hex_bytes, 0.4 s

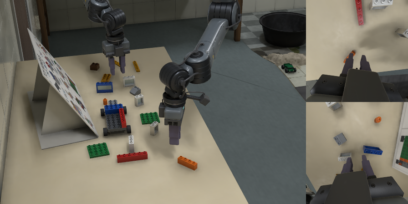R -161 842 1718, 0 100 1, -93 0 -36, 30. L 45 843 1244, 0 100 0, 18 0 98, 23. Base. Camera 925, -1 50 87, 100 3 0

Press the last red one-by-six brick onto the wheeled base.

9709798467FB804470AF1C4C77B86A8007FD502C02800800800
